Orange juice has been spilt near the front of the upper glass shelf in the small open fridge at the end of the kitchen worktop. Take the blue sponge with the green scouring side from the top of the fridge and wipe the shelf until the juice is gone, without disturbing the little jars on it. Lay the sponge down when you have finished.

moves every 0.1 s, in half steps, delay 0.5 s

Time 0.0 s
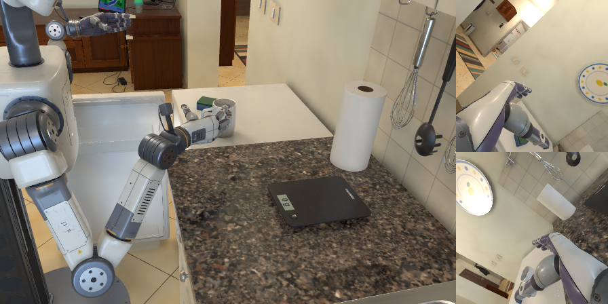C532 R493626506500495600600500500096t515488623i521606624m504606625r487607622l472604602e432693420 L408604628592497462462512408096t515512623i521394624m504394625r487393622l472396602e355687593

hold
B500496498
B500487494
B500474488
B501461482
B502451477
B502443473
B503439471
B506438471
B507439471
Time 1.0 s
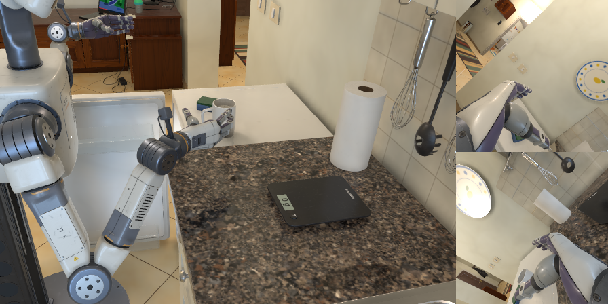C532 R495626496502496600600500498096t515488623i521606624m504606625r487607622l472604602e431693413 L413604621591497459460512409096t515512623i521394624m504394625r487393622l472396602e358687588

B507443473
B508449476
B507459480
B505471486
B503483492
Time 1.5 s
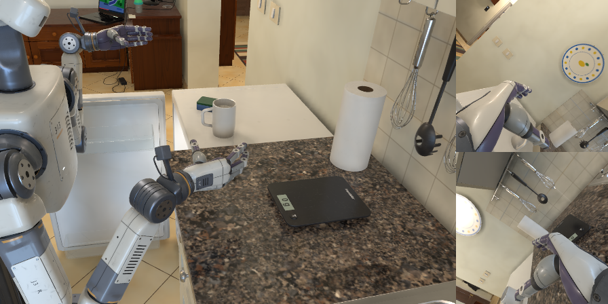C532 R504626451513495599599500487096t515488623i521606624m504606625r487607622l472604602e432693378 L435604584587497450451512414096t515512623i521394624m504394625r487393622l472396602e376687559

hold
hold
hold
hold
hold
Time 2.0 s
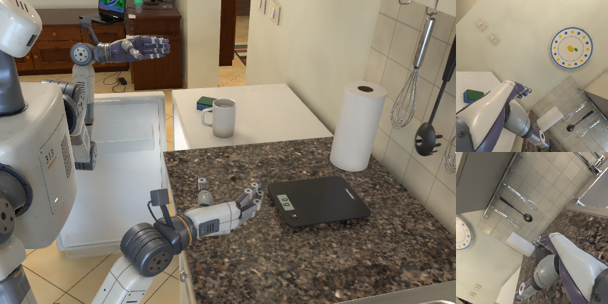C532 R509626419520495598598500480096t515488623i521606624m504606625r487607622l472604602e431693349 L451604556583497444445512418096t515512623i521394624m504394625r487393622l472396602e391687534

hold
hold
hold
hold
R501498494 L505502522505496509500
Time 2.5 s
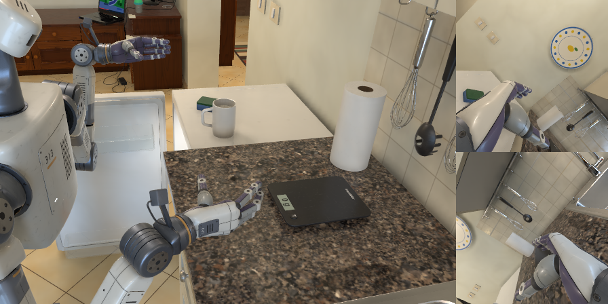C532 R509626419520495598598500480096t515488623i521606624m504606625r487607622l472604602e431693348 L451604557583497444444512418096t515512623i521394624m504394625r487393622l472396602e392687533

R500494486 L512506547510492519500
R501488474 L517510568516488528500
R501484462 L520510578516484532500
R502480449 L520510580518484534500
R502478439 L520510580518484532500
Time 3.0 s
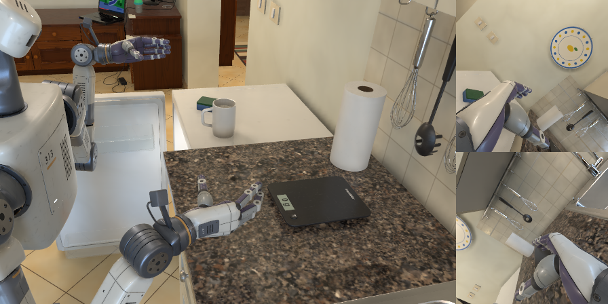C532 R509626419520495598598500480096t515488623i521606624m504606625r487607622l472604602e431693347 L451604557583497444444512418096t515512623i521394624m504394625r487393622l472396602e392687533

R502476433 L520510582518484534500
R503474431 L522512582518482534500
R504474433e490474451 L524512580518482534500
R504476437 L524512580518482534500
R503480443 L522510582518484534500
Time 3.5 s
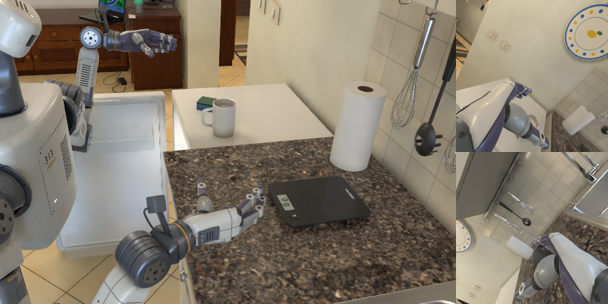C532 R509623410520495598598500480096t515488623i521606624m504606625r487607622l472604602e431690340 L456608575585527455451511414096t515512623i521394624m504394625r487393622l472396602e386675545

R502482453 L522512582518484534500
R500486466 L522512582520482534500
R499492480 L524512580520482532500
R501496490 L523512572518486528500
L520510560513488525500
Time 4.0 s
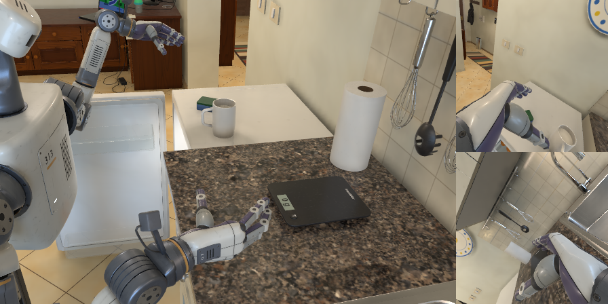C532 R510616393520496598598500480096t515488623i521606624m504606625r487607622l472604602e428683326 L461612597578557473460512409096t515512623i521394624m504394625r487393622l472396602e383660556

L511506537508492515500
L504502514505496505500
hold
hold
hold
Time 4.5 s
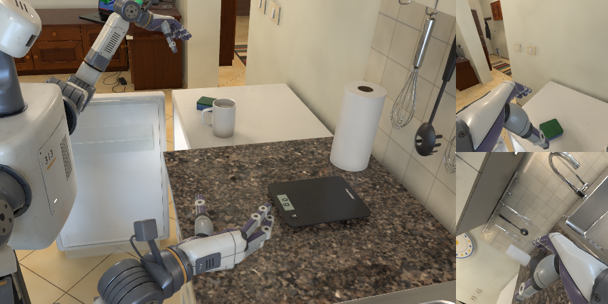C532 R510614386520495598598500480096t515488623i521606624m504606625r487607622l472604602e427680321 L467616617561579493468516407096t515512623i521394624m504394625r487393622l472396602e385646564

hold
hold
R500500502
hold
hold
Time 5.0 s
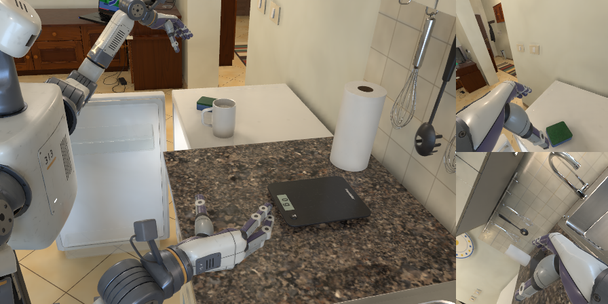C532 R510614386520495598598500480096t515488623i521606624m504606625r487607622l472604602e427680321 L467616620558582496469518406096t515512623i521394624m504394625r487393622l472396602e386642565

hold
L500502500
L500506500
Re512508498 L500512500e494506501
Re518512496 L500518500e496514501
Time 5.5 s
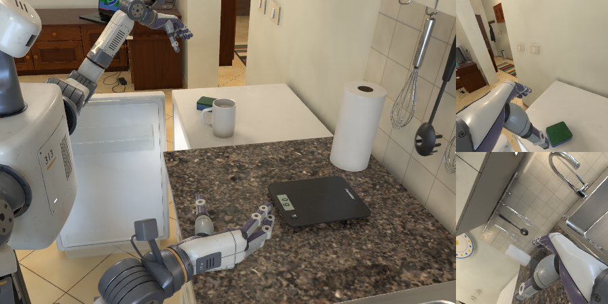C532 R510614387520495598598500480096t515488623i521606624m504606625r487607622l472604602e427680321 L468616620558582496469518406096t515512623i521394624m504394625r487393622l472396602e386643565

Re523512493 L500524500e498522502
Re525512493 L500526500e502526500
R500498500e529514492 L500534500e500532500
Re531514490 L500536500e502536500
Re533514490 L500542500e502540500
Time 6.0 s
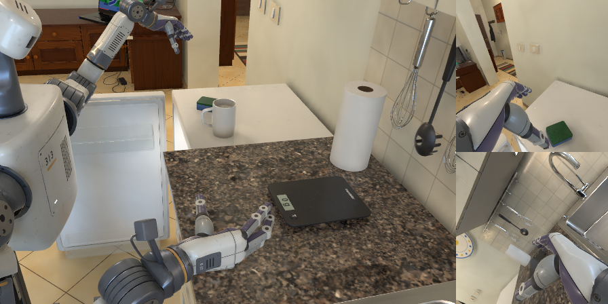C532 R510614387520495598598500480096t515488623i521606624m504606625r487607622l472604602e428680321 L467618620558581497470518406096t515512623i521394624m504394625r487393622l472396602e386643565

Re533514490 L500544500e500544500
Re533514490 L500546500e500544500
Re533512490 L500546500e500544500
Re533512492 L500544500e500544500
Re531510492 L500542500e500542500
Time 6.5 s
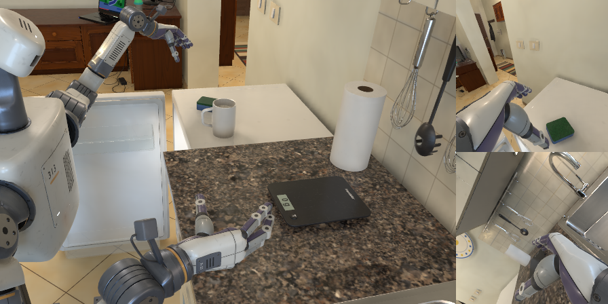C532 R510614387520495598598500480096t515488623i521606624m504606625r487607622l472604602e434684319 L467626620558581496469518406096t515512623i521394624m504394625r487393622l472396602e385651565

Re529510492 L500542500e500542500
Re529510492 L500540500e500540502
Re530510494 L500536500e502538502
Re524508497 L500530500e502532502
R500500498e518506498 L500526500e502526500
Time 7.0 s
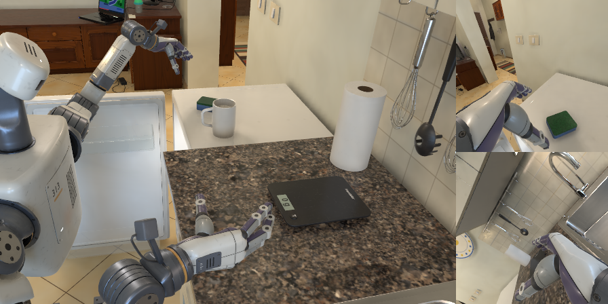C532 R510614387520495598598500480096t515488623i521606624m504606625r487607622l472604602e442688317 L467638620558582496469518406096t515512623i521394624m504394625r487393622l472396602e385662565

R500502500e512506498 L500522500e500520500
R500502500e508504499 L500516500e500514500
Re504502499 L500508500e500508500
hold
hold
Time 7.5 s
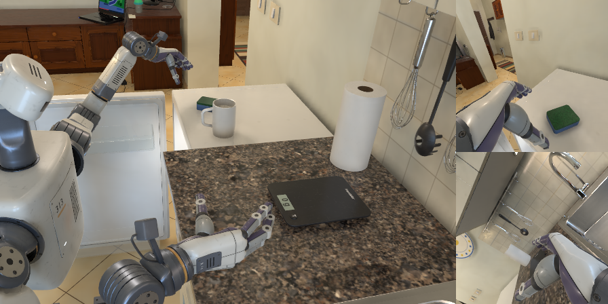C532 R510613387520495598598500480096t515488623i521606624m504606625r487607622l472604602e450690315 L468647620558582496469518406096t515512623i521394624m504394625r487393622l472396602e386672565

hold
L500502500
hold
L502502500t500496501i500504501m500505500r500505500l500503502
L522512497
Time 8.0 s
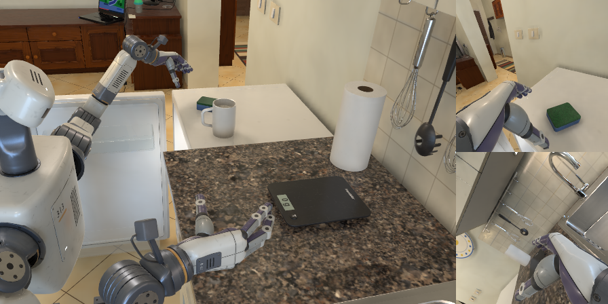C532 R510614387520495598598500480096t515488623i521606624m504606625r487607622l472604602e452690315 L467649620558581496469518406096t515512623i521394624m504394625r487393622l472396602e386675565

L548526494i500506501m500505500r500505500l500503502
L571538491500498500500t500496501i500502501m500501500r500504500l500503502
L583546489t500488502i500506501m500502500
L583554487t500496501i500501500m500501500
L575562486t500490501i500505500m500503500e509484507
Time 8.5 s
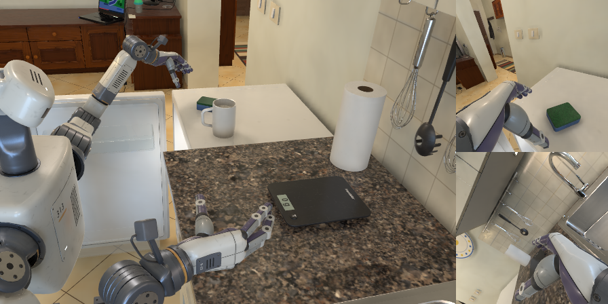C532 R510614387520495598598500480096t515488623i521606624m504606625r487607622l472604602e452691315 L468650620558581496470518406096t515510624i521397625m504396625r488396622l472397603e386676565

L557562487t500504499i500498499m500502500e501488504
L537554489t500497500i500501500m500502500e498498500
L523542493500500500500t500506498i500497499m500501500
L516534496t500504499m500499500
L510518497m500499500
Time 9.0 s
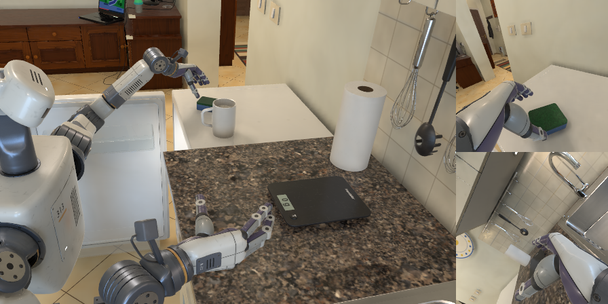C532 R510614387520495598598500480096t515488623i521606624m504606625r487607622l472604602e452691315 L486661617558582497470517406085t515501626i521403626m504400625r488401622l472401605e388673567

hold
hold
hold
Lt500489500i500512500m500511500r500511500l501507503
Lt500488500i500513500m500512500r500512500l501508503
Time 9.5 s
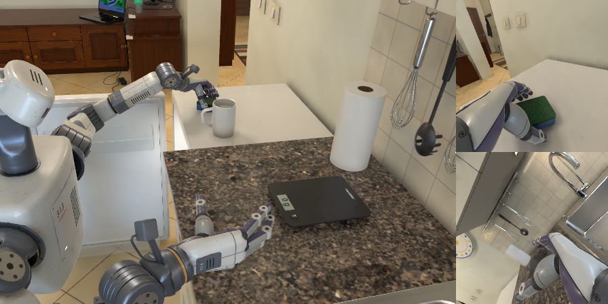C532 R510614387520495598598500480096t515488623i521606624m504606625r487607622l472604602e452691315 L495673615557582497470517406087t515503624i521402625m504402625r488401622l472401605e388672567

Lt500489500i500512500m500512500r500512500l501508503
Lt500489500i500512500m500512500r500512500l500509502
Lt500499500i500501500m500503500r500506500l500508501
Lt501485499i500507500
Lt501469496i500513499m500503499r500503500
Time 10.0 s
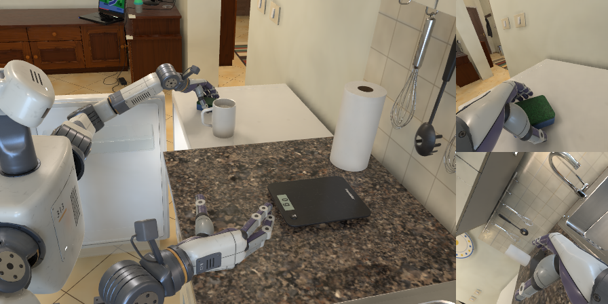C532 R510614387520495598598500480096t515488623i521606624m504606625r487607622l472604602e452691315 L495673615557582497470517406076t515499625i521408625m504407625r488407622l472404607e388673567

Lt502457490i499521497m500508498r500505499
L496492501t502461491i499522497m500509498r500506499l500503501
L490474497t502461488i500528495m500514497r500507499l500504501
L475460491500498500500t502464489i500528495m500515498
L458458483500496500500t501470491i500523496m500512498r501506500l500501500
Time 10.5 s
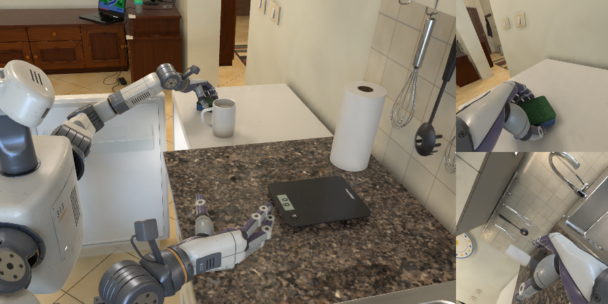C532 R510614387520495598598500480096t515488623i521606624m504606625r487607622l472604602e452691315 L495673615557582497470517406060t516491624i521416625m504416625r488418622l473416609e388673567

L436468474500492500500t500478495i500517498m500507500l500498499
L417482464500484500500t500487498i500511499m500502500r500502500e461542477
L404492458498480500500t501494499i500507499m501500500e454544472
L395496455498478502500t501498500i500504500m500499500
L393498453500478502500t501500500i500502500m500498500l500501500
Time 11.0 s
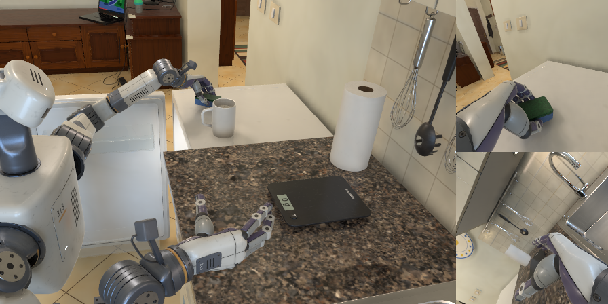C532 R510614387520495598598500480096t515488623i521606624m504606625r487607622l472604602e452691315 L491667614557582497471517406043t515480624i521421625m504423624r487423621l473420610e388673567

L393500453500478500500t501502500
L399510452498480500500t501499500i499505499m500502500e454544455
L408532455498478502500t501499500
L425562461498478502500i500504500r500499500
L454590474500482502500i500503500
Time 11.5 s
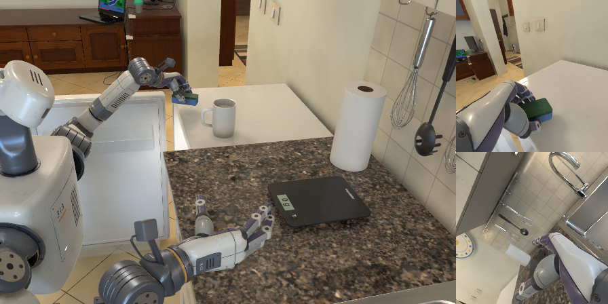C532 R510614387520495598598500480096t515488623i521606624m504606625r487607622l472604602e452691315 L468663605557582506486517403041t514479624i521424625m504424625r488426621l473418609e379683561

L482608484500484500500i500502500e458554425
L498614488498488500500t501498500m500499500e467546430
L503614492498488500500e475542433
L505616491500488502500e483542432
L505616491500488502500e491542431
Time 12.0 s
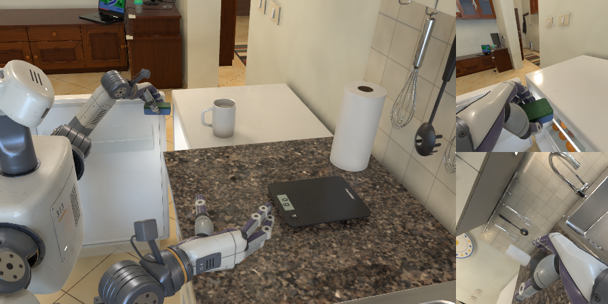C532 R510614387520495598598500480096t515488623i521606624m504606625r487607622l472604602e452691315 L446671595555582517505517402043t515483624i521425625m504425625r488426621l473419609e367696548

L505616491500488500500e497542432
L505608493500490500500t500497500r500499501e502538437
L503594494500490500500e505532447
L503568496
L502534498
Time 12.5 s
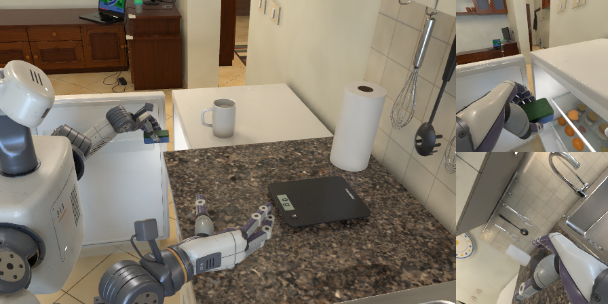C532 R510614387520495598598500480096t515488623i521606624m504606625r487607622l472604602e452691315 L445700592552582523516517403045t515484624i521424625m504424625r488425621l473419609e359709530

Lr500501500
hold
hold
Lt501495500r500501500
hold
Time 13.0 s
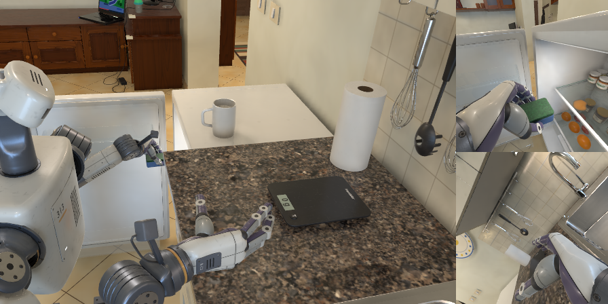C532 R510614387520495598598500480096t515488623i521606624m504606625r487607622l472604602e452691315 L446723591550582527523517404046t515485625i521424625m504424625r488424622l473419609e359717515

hold
L500500500500498500500r500501500
hold
L500500500
hold
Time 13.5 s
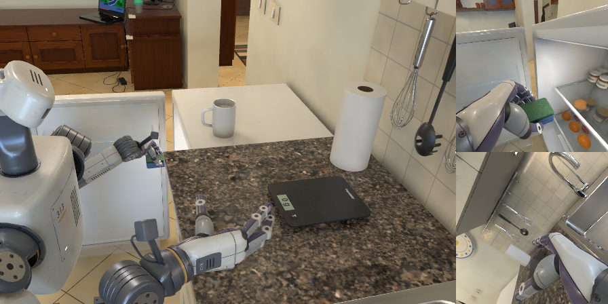C532 R510614387520495598598500480096t515488623i521606624m504606625r487607622l472604602e452691315 L446723591550582527523517404047t515485625i521424625m504424625r488425622l473419609e360718515

hold
L500534500500502500500
L502570502
L511596511500502500500e508514471
L527598525500502500500
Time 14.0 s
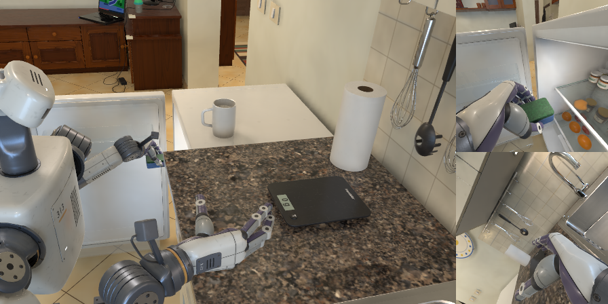C532 R510614387520495598598500480096t515488623i521606624m504606625r487607622l472604602e452691315 L446723591550582528524517405047t515485625i521423625m504424625r488426622l473419609e360718514

L550582546
L569556564500502500500
L582532574e583510566
L586520578e588502572
L589512579e594496571
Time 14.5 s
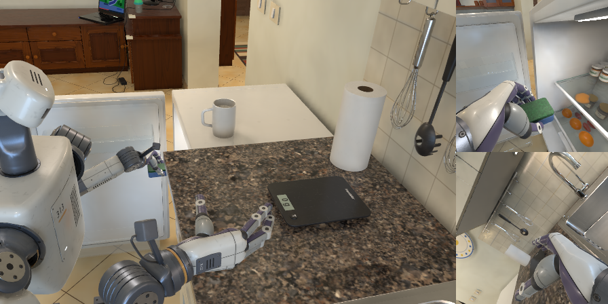C532 R510614386520495598598500480096t515488623i521606624m504606625r487607622l472604602e452691315 L448737593550582527523517404047t515485625i521423625m504424625r488426622l473419609e361720510

L588510578e597492564
L592510573e604486557
L597512566e609480549
L606510555e616476542
L606512543e617472532
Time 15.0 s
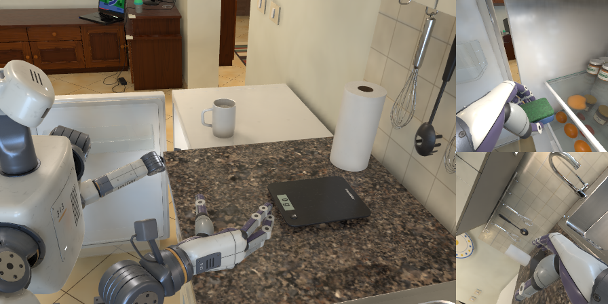C532 R510614387520495598598500480096t515488623i521606624m504606625r487607622l472604602e452691315 L466749609551582526521517404047t515485625i521423625m504424625r488426622l473419609e378723521

L592512525e599476518
L572516511
L542522497
L520522481
L515516444
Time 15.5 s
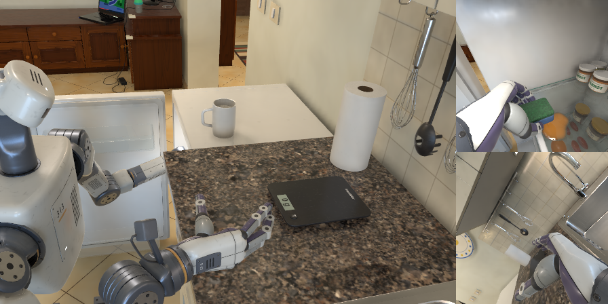C532 R510614387520495598598500480096t515488623i521606624m504606625r487607622l472604602e452691315 L491753626551582526521517404047t515485625i521423625m504424625r488426622l473419609e405720535

L521506415
L521506431
L516504480
L502504530
L488502564
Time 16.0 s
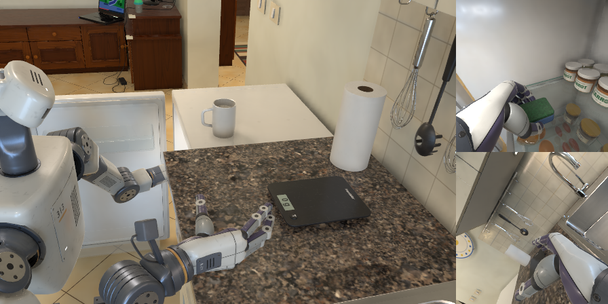C532 R510614387520495598598500480096t515488623i521606624m504606625r487607622l472604602e452691315 L504757625551582526522518404047t516485625i521423625m504424625r488426622l473419609e422716536

L478502581
L478502577t498496499m500501500
L480502551t498495499r500501499
L485502512
L498502468i500504500e478516487
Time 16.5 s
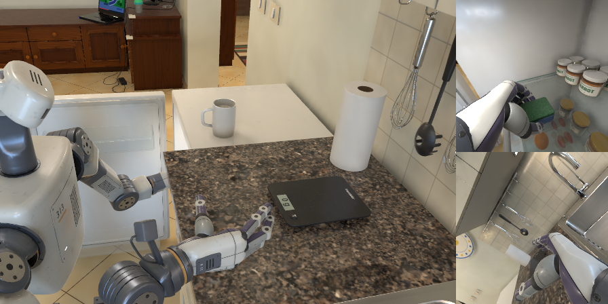C532 R510614386520495598598500480096t515488623i521606624m504606625r487607622l472604602e452691315 L507758619551582527522518404046t516485625i521423625m504424625r488426622l473419609e422720530

L512502434t499494500r500500501
L524502406
L529502396r500501500
L525502430t498496499
L518504480t498497499
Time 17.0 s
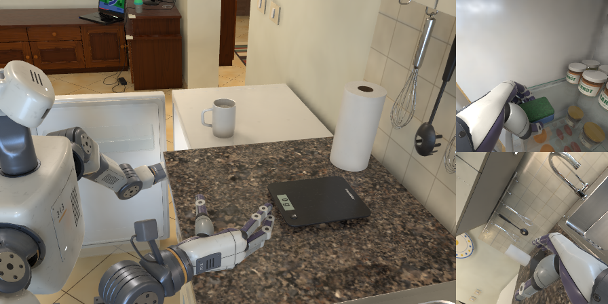C532 R510614387520495598598500480096t515488623i521606624m504606625r487607622l472604602e452691315 L503758630551582526522517404046t516485624i521423625m504424625r488426621l473419609e424714538

L503504542
L489502586t499497500
L473502608
L468500601
L478492563
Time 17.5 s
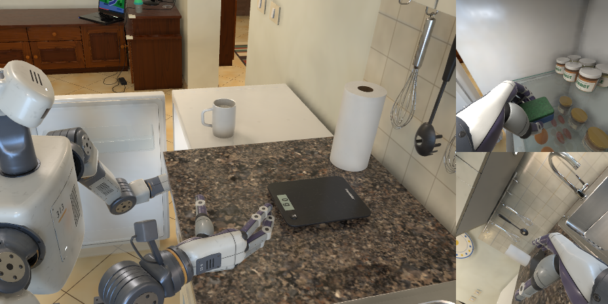C532 R510614386520495598598500480096t515488623i521606624m504606625r487607622l472604602e452691315 L508758612551582527522518404046t515484625i521423626m504424625r487425622l473419609e420722527

L490484530t499495500
L495476507i500502499e485496510
L488472498
L464480482i500502500
L439492467
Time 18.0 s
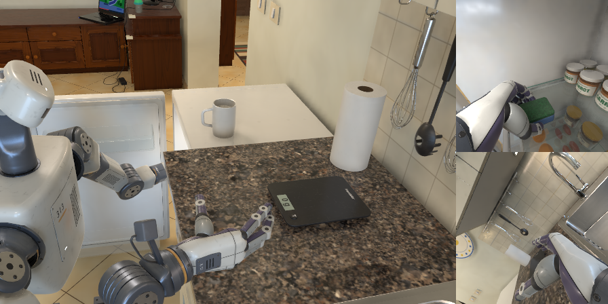C532 R510614386520495598598500480096t515488623i521606624m504606625r487607622l472604602e452691315 L504758632551582526522517404047t515486625i521424626m504424625r487426622l473419609e425714537

L418498456t501495499
L411498449
L410498441
L413498436t500496500e397522455
L417496432e401516450
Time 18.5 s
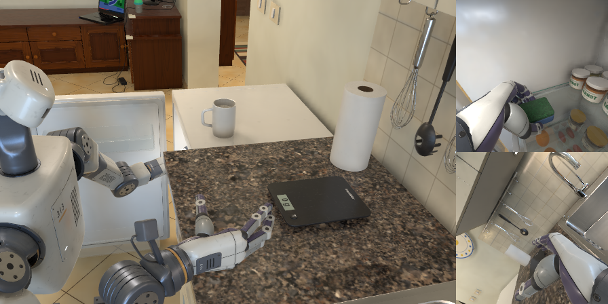C532 R510614387520495598598500480096t515488623i521606624m504606625r487607622l472604602e452691315 L498753632550582526522517404047t515485625i521424625m504424625r487426622l473419609e420713540

L418496428e406514443
L420496425e411510437
L422496425e415504434
L424488425e417496434
L426476427e420490438
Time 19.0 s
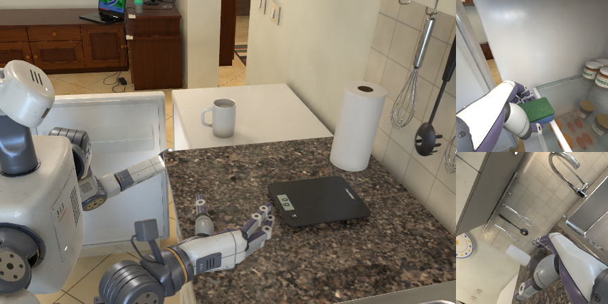C532 R510614387520495598598500480096t515488623i521606624m504606625r487607622l472604602e452691315 L476752618550582527522518404047t515485624i521423626m504424625r487426622l473419609e395722530

L442450441e432482460
L459426459e448478484
L479414478e469480512
L493418493e485484528
L502448500e497490525
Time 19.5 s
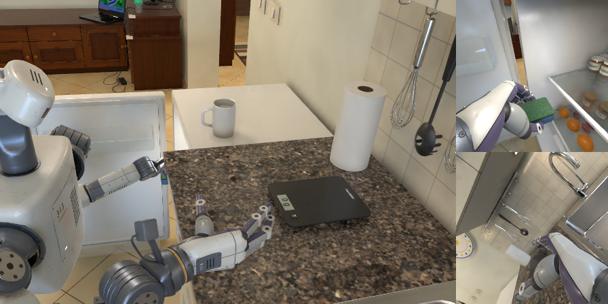C532 R510614387520495598598500480096t515488623i521606624m504606625r487607622l472604602e452691315 L456750599550582527522518404047t515486625i521423626m504424625r487426622l473419609e372724515

hold
L500498500
hold
hold
L500468502
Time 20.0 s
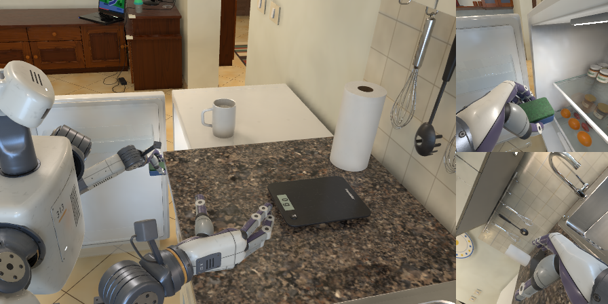C532 R510614387520495598598500480096t515488623i521606624m504606625r487607622l472604602e452691315 L448731592551582527522518404047t515486625i521423626m504424625r487426622l473419609e360719512

L499434504
L499404504500500498500e504480550
L497394504e508474560
L497388504500498500500e514472567
L497386504e523470570
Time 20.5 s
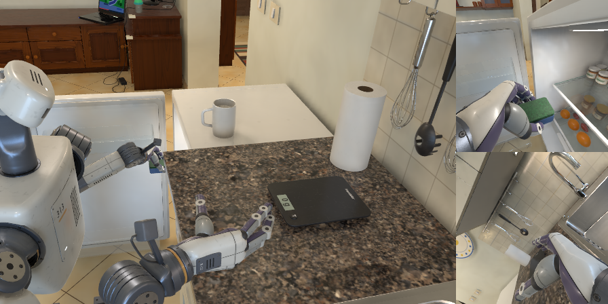C532 R510614387520495598598500480096t515488623i521606624m504606625r487607622l472604602e452691315 L448730592550582526522517404047t515486625i521423626m504424625r487426622l473419609e360719513

L497386504e527466573
L497386504e534460574
L499386506500498500500e538456576
L501386508e544448579
L516394516e553438582
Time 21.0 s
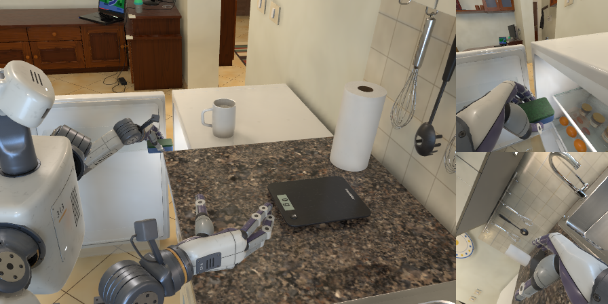C532 R510614387520495598598500480096t515488623i521606624m504606625r487607622l472604602e452691315 L448705593551582527523517404047t515486625i521423626m504424625r487426622l473419609e362714525

L537406525e557430582
L567436536e555430570
L588468545e549436556
L599494550e544440545
L603506551e541440539
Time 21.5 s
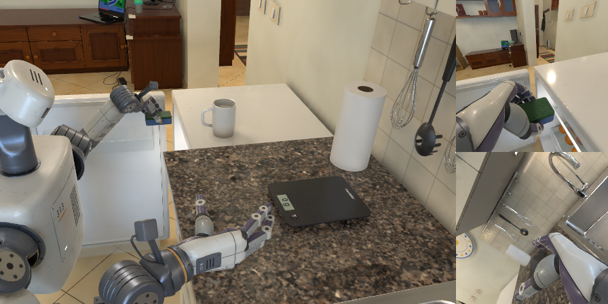C532 R510614387520495598598500480096t515488623i521606624m504606625r487607622l472604602e452691315 L447676595551582527524517404047t515486625i521423626m504424625r487426622l473419609e371703544

L603512551e543438535
L601514550e542438531
L586516542e536438526
L569516534
L549522524
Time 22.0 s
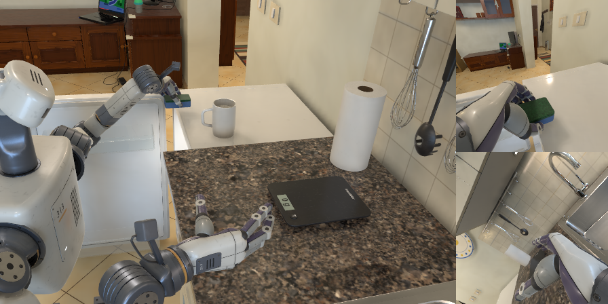C532 R510614387520495598598500480096t515488623i521606624m504606625r487607622l472604602e452691315 L467665605550582527524517404047t515486625i521423626m504424625r487426622l473419609e385686561

L536526514
L523530507500500498500
L515528504
L506522503
hold
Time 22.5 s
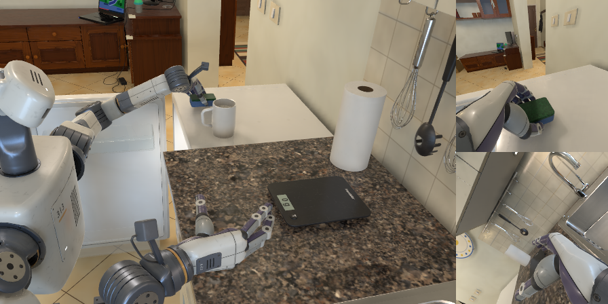C532 R510614387520495598598500480096t515488623i521606624m504606625r487607622l472604602e452691315 L489668615550582527524517404047t515486625i521423626m504424625r487426622l473419609e395670568

Lm500502500
Li499503500
Lt500493500m500503500
L500510502t500496500i499502500m500502500r500501500
L500506502t500499500i500499500m500501500r500501500
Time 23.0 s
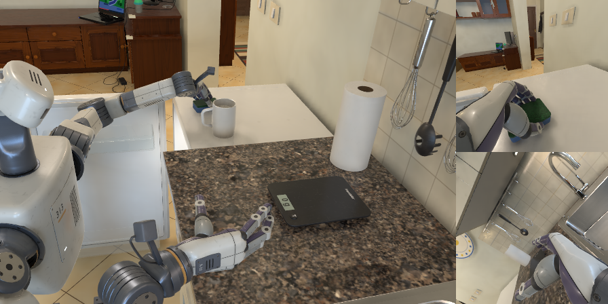C532 R509614386520495598598500480096t515488623i521606624m504606625r487607622l472604602e452691315 L493672617551581528524518405047t515485625i522424626m504422625r487426622l473419609e397667569

L496496501t500501500i500497500m500498500r500498500l500498500
L488480498t500503500i500495500m500496500r500496500l500496500
L475462493t499510499i500487499m500490499r500487500l500490499
L462448489t499519499i499480499m500480499r500482500l500483495
L444448485t500515500i499484500m500484500r500482499l500487496
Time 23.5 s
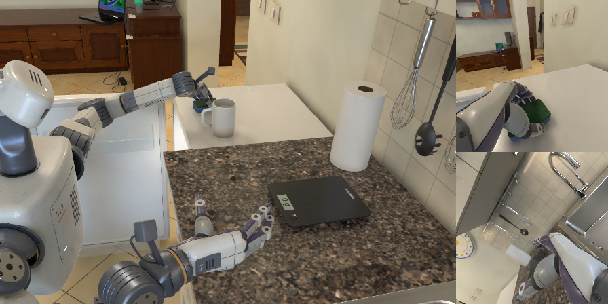C532 R510614386520495598598500480096t515488623i521606624m504606625r487607622l472604602e452691315 L493672617551581528524518405050t516487625i522424626m504422626r487424622l473419609e397667569

L423454482i499490500m500490500r500488499e476540487
L408464477t500501500
L400468474
L406474476
L421478480
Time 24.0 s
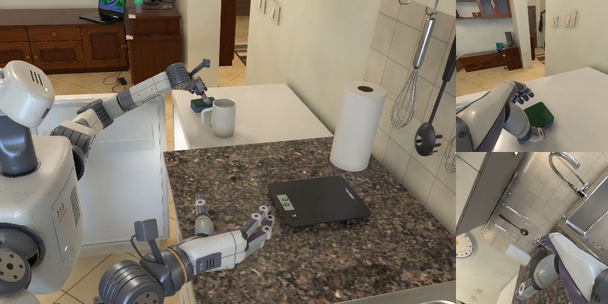C532 R510614387520495598598500480096t515488623i521606624m504606625r487607622l472604602e452691315 L487664615551582527524517404081t515502625i522406625m504406625r487409622l473404606e396669569

L446486487
L473494493e487506496
hold
hold
L502500500
